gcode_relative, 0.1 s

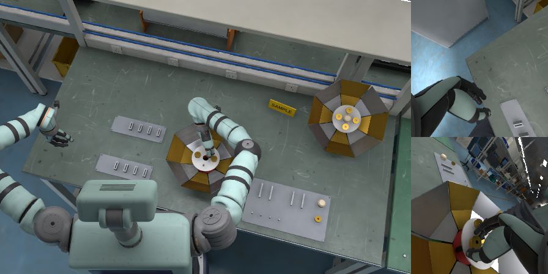R 439 -211 111, 0 1 -100, -97 -24 0, 29, tips 13 18 105, 20 60 105, 5 60 105. L 429 321 217, -1 -59 -80, 15 -80 59, 16, tips 13 -25 105, 20 -54 105, 6 -54 106. Base. Camera -234 -222 1718, 41 1 -91, 0 -100 -1

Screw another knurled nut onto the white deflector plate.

T1 G91 G1 X0.0 Y0.0 Z0.0 A-0.1 B0.1 C11.8 S28.6
T2 G91 G1 X0.0 Y0.3 Z-0.1 A0.0 B0.0 C0.0 S16.7
